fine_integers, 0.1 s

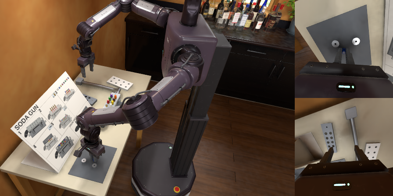R 565 -201 1016, 0 0 -100, -45 -89 0, 68. L 464 327 882, 0 0 -100, 79 -62 0, 12. Base. Camera 314 929 1812, -9 -75 -66, -100 5 9
56533,-20080,101623,-30568,7202,-3,6842,46385,32721,88199,-28253,-13714,28,1189,0,0,0

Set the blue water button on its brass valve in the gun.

56516,-20083,101629,-30568,7201,-6,6841,46401,32695,89792,-28255,-13712,28,0,4,-1,-2
